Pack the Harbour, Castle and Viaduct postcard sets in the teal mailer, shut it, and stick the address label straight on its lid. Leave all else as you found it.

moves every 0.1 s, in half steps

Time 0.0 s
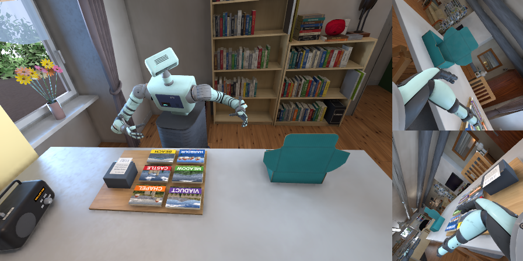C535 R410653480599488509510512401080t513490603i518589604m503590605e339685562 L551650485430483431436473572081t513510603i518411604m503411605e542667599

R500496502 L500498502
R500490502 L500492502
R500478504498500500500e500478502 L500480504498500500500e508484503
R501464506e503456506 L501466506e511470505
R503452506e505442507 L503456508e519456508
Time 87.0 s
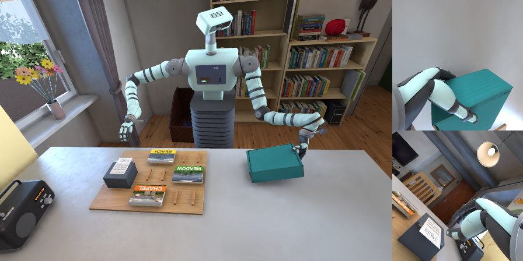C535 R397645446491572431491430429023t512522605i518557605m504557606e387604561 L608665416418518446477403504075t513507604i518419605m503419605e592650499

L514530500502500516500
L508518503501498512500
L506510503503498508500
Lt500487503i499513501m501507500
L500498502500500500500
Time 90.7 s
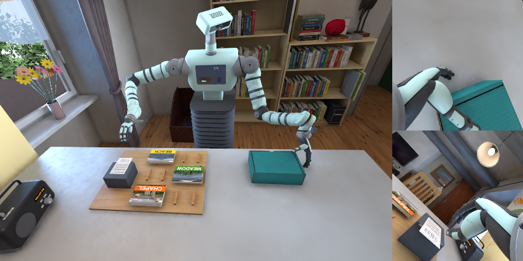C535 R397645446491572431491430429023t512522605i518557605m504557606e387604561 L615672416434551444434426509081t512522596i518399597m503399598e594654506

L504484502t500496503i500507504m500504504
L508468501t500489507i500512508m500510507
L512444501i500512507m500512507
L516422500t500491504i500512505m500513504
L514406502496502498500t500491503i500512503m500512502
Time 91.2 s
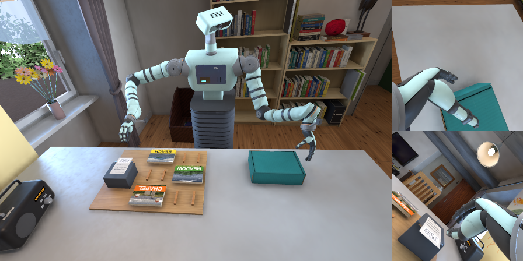C535 R397645446491572431491430429023t512522605i518557605m504557606e387604561 L618660416435551444434426509081t512512603i518412604m503411605e595651501

L507404507493508495500t500488502i500510501m500512500
L488430517487516491500i500511500m500512500
L468462524483524488500i500510500m500512500
L459480527480526486500t500493500i500510500m500512500e481522526
L459490527478526486500t500490500i500511500m500512500e480524533
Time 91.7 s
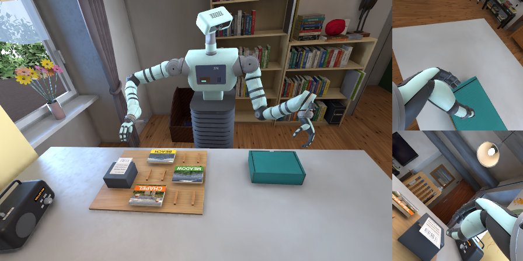C535 R397645446491572431491430429023t512522605i518557605m504557606e387604561 L613645421431551448430435529057t512499605i517429606m503430605e593651501

L459494527479528488500t500490500i500510500m500512500e486524538
R502498502 L457494527481528488500t500491500i500512500m500512500e501522544
R502508502496500500500 L457494527480526486500t500490500i500506500m500505500e510522549
R500522500490500501500 L457494527478526486500t500490500i500506500m500504500e505520546
R500544500484498502500 L457492527479526488500t500489500e507516545
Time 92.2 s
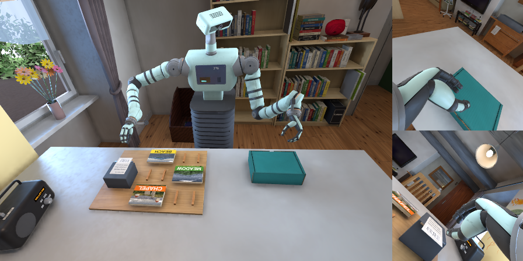C535 R397648445491568427492427432023t512522605i518557605m504557606e388609561 L599644429425551457434455561026t512482605i517444606m503444605e593657514

R498562498476498503500 L459492527479526488500t501497499i500506499m500504499e517512546
R496574496474500503500e565626507 L459492527481528488500t500498500i500501500m500501500e522510548
R497574492476502503500 L459494527481528488500t500497500e519508544
R501546478484498504500 L459494525479526488500e509508539
R500516466492498503500 L459494525478526486500i500499500e508506537
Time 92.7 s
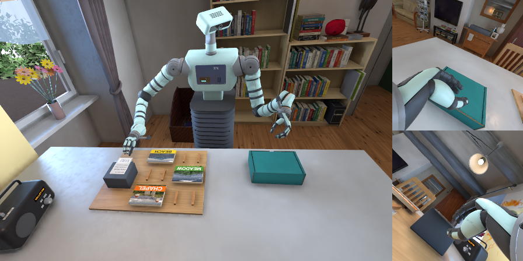C535 R396665441491553416494415447023t512522605i518557605m504557606e401634559 L587642436422553466448477582018t513477605i517446606m503446605e597660526

R497502460498500500500 L457492525478526486500e516502536
R498496462 L457492527481526488500
R499494470 L461492527483526490500
R498494478 L466492522483522490500
R499496488 L476494517487516493500
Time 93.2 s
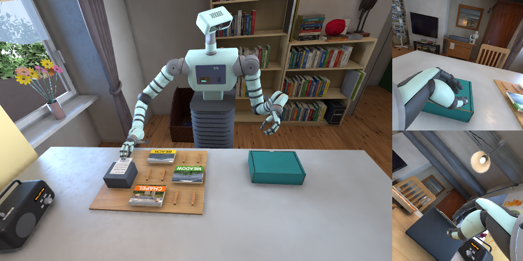C535 R395665432491553416494415448023t512522605i518557605m504557606e402634549 L576641442422557474466498594018t513476605i517445606m503446605e598661534

L485496512492510497500
L493498505
L498498502
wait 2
Rt500506500i500494500m500494500 Lt500494500i500506500m500505500
hold
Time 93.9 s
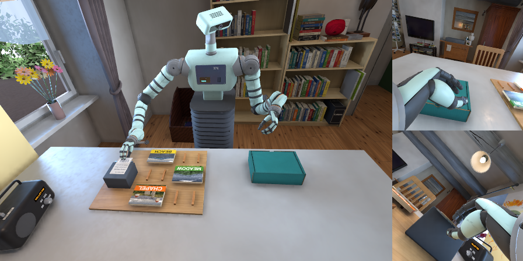C535 R395665432491553416494415447020t512523605i518556606m504556606e402634549 L574641443422557475469500595016t513475605i517446606m503446605e597662535

Rt500506500i500494500m500494500 Lt500494500i500507500m500506500
Rt500506500i500494500m500494500 Lt500494500i500507500m500506500
Rt500506500i500494500m500494500 Lt500494500i500507500m500506500
Rt500506499i500494499m500494499 Lt500494499i500506499m500506499
Rt500507499i500494499m500498499 Lt500495498i500506498m500502499
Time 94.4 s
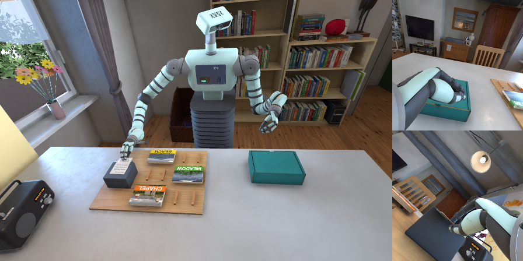C535 R395665432491553416494415447003t512531605i518547606m503547606e402634549 L574641443422557475469500595000t513466605i518456606m503456605e597662535

Rt501508497i500495498m500497498 Lt501489496i499508497m500504498
Rt501509497i499494498m500496498 Lt501494499i500503499m500501500
Rt501509497i499493497m500495498 Lt501495499
Rt501508497i499492497
Rt501509496i499491496m500494497 Lt501496499i500501500
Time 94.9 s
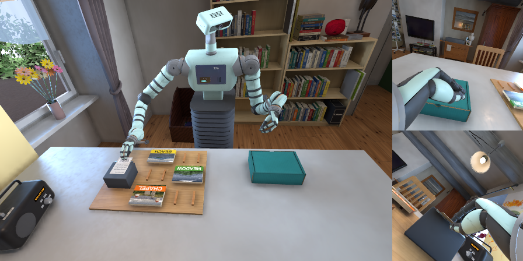C535 R395664432491553415494415448000t512534604i518546606m503547606e402634549 L574641443422557475469500595000t512465605i518459605m503457605e597662535

Rt501510496
Lt501497499
Rt502512496i500490496m501493497 Lt501497499
hold
Rt502513494i499489495 Lt501496499
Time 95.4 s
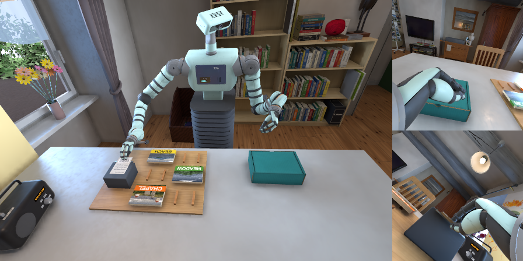C535 R395664432491552415494415448000t513535604i518546605m503547606e402634549 L574641443422557475469500595000t512465605i518457606m503457605e597662535

Rt502514494i499488495m501492496
Rt502515493i499487494
Lt501497499
hold
Lt501496499i499503499
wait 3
Lt501497499
Li500502499
hold
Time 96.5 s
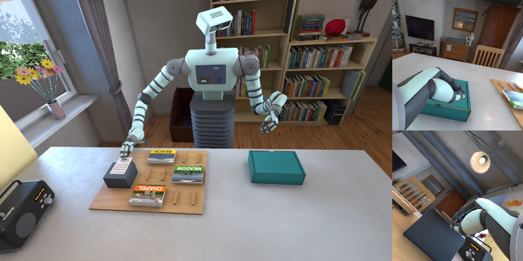C535 R395664432490552415494415448000t513536603i518545605m504547605e402634549 L574641443422557475469500595000t512465605i518457606m503457605e597662535

Li500503499
Lt501496499m500501500
hold
Ri498486494m500491496
Lt501497499
Li500503499
hold
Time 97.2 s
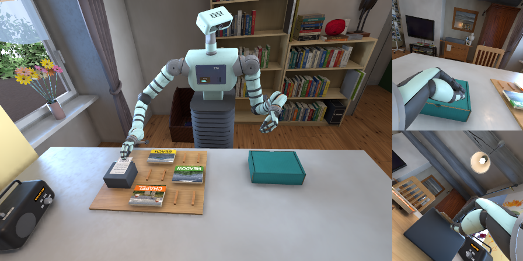C535 R395664432490552415494415448000t512535603i515545605m504546605e402634549 L574641443422557475469500595000t512464605i518457606m503458605e597662535

hold
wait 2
R500494502
R500484500
R500466498
R500442498498500500500 Lt501496499i499503499
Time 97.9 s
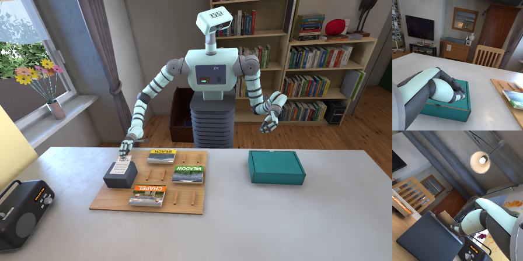C535 R395661431491553416494415447000t512536603i515543605m504544605e401633549 L574641443422557475469500595000t512464605i518457606m503458605e597662535

R503424506490500501500
R508410515480500502500
R530422519476498503500e506512521 Lt501497499
R568450512480498502500e526536515
R593476505488498501500 Li500503499
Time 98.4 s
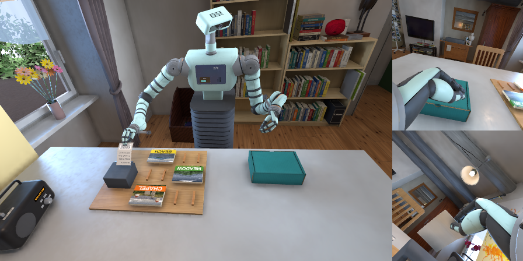C535 R402642434490540409496408460000t512536603i515543605m504544604e402635555 L574641443422557475469500595000t512464605i518457606m503458605e597662535

R605494502492498499500t501515494m500495497
R609498502494496499500
R607500502496496500500
R605502502496496500500
R605500502496496500500e545532485
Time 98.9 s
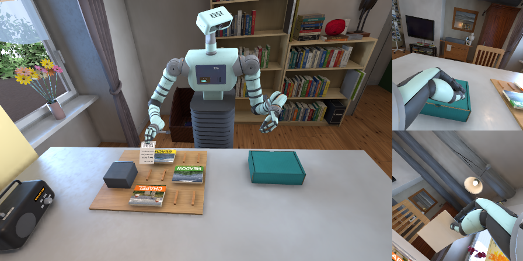C535 R434642434493535407497406465000t512536604i515543605m504544604e416648554 L574641443422557475469500595000t512464605i518457606m503458605e597662535

R605500502496496500500e544528483
R605502502496496500500e550528480
R605502502496496500500e554526480
R605500502496496500500t501515493i502487493e556524480 Lt501496499i499503499
R603500502496496500500e558522477
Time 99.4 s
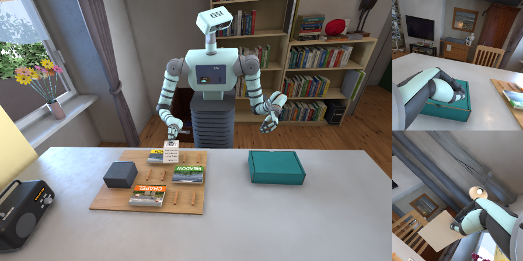C535 R463643434495531405498405469000t512536603i514543604m504544604e430656549 L574641443422557475469500595000t512464605i518457606m503458605e597662535

R603502502496496500500e558518477
R603502500496496500500e560514475 Lt501497499i500502499
R603502502e562512475
R603502502498496500500 Li500503499
R603502502496496500500 L500496502t501496499
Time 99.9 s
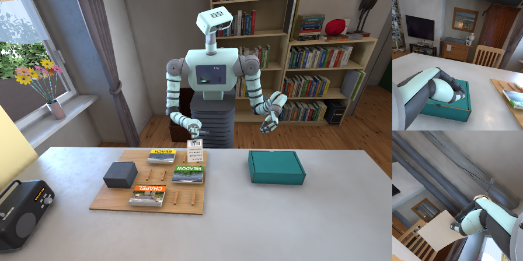C535 R489644434497529404499404471000t512536603i514543604m504544604e448660543 L574641443422557475469500595000t512464605i518457606m503458605e597662535

R597500503496496500500
R591500502t500515494
R571500502498498500500 Lt501497499
R547498503
R525498503498498498500
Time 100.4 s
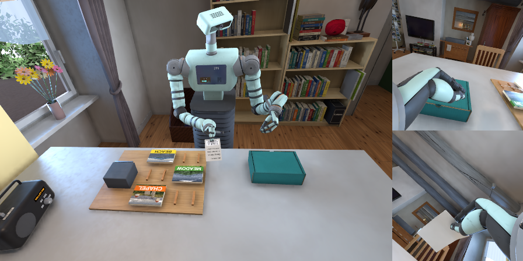C535 R511645434499526403500403474000t511536603i514543604m504544604e462660537 L575641443422557475469500595000t512464605i518457606m503458605e597662535

hold
hold
hold
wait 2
R496498500 L496496502t501496499
L496496502500500498500
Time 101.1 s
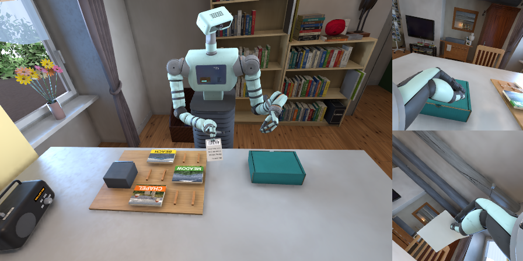C535 R512645433500525403500403475000t511536604i514543604m504544604e462660537 L574641443422557475469500595000t512464605i518457606m503458605e597662535

R496496502
Lt501497499
hold
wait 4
B500501500
B499508499
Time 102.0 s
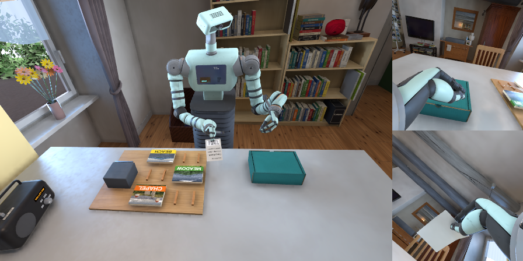C535 R512645433500525403500403475000t511536604i514543604m504544604e462660537 L574641443422558475469500595000t512464605i518457606m503458605e597662535

B498517497
B497528494
Lt501496499 B497537493
B496546492
B495552491
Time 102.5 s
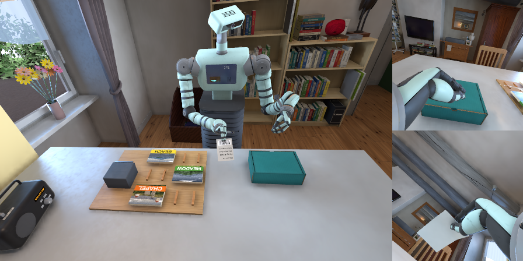C535 R528645432497525403499403475000t511536604i514543604m504544604e478660537 L591641440422558477471500596000t512464605i518457606m503458605e614662532

Lt501497499 B495558489
B495562488
B494565488
Rt499515493i502487494m500496497 B494566488
B494566488
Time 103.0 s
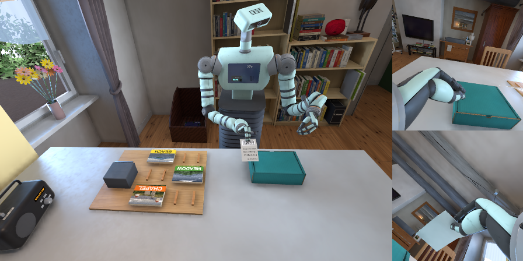C535 R557645429493525404498403475000t511536603i518543604m504545604e511660536 L620641434421557480476500597000t512464605i518457606m503458605e646662525

Ri501489495 B494563488
Ri498496499m500493497 B495559489
Rt502515493i497499499 B496554490
Rt503515494i498497498 B496548492
Rt503514494i498492496 B496539493
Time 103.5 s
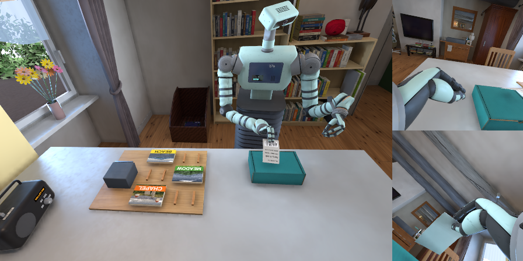C535 R582645424489525404497403475000t509537603i518544604m503546605e541660533 L646641427420557483480500598000t512464605i518457606m503458605e676662517

R496496504500500500500 B497530494
B498520496
Rt504513495i499490496 B499510498
hold
hold
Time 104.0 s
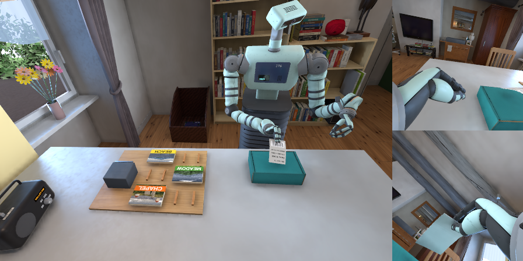C535 R588645423488526404497403475000t509536603i516543604m503546605e551660532 L651641425420557484481500598000t512464605i518457606m503458605e685662514

Rt505514494i501489495
Lt501496499
Rt505515494i499491496
Ri497495498
Lt501497499
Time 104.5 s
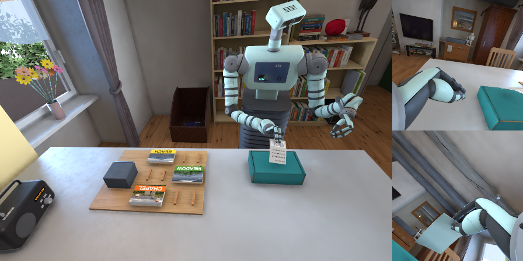C535 R588645423488526404497403475000t510536603i518543605m503545605e551660532 L651641425420557484481500598000t512464605i518457606m503458605e685662514

Ri499491496
hold
hold
hold
hold
Rt505515494m501492496
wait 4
Rt506515494
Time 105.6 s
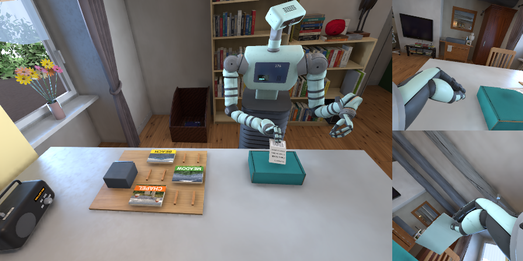C535 R588645423488526404497403475000t511536603i519543605m503545605e551660532 L651641426420558484481500598000t512464605i518457606m503458605e685662514

hold
hold
hold
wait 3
Rt507516493i498490495
hold
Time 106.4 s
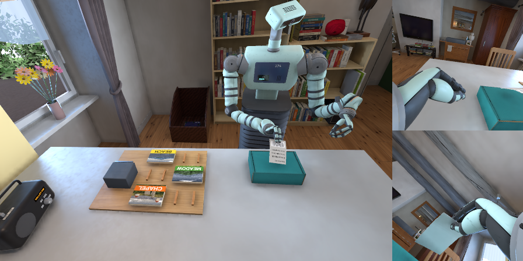C535 R588645423488526404497403475000t511536604i519543605m503545605e551660532 L651641426420558484481500598000t512464605i518457606m503458605e685662514

hold
hold
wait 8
Rt508516493
hold
hold
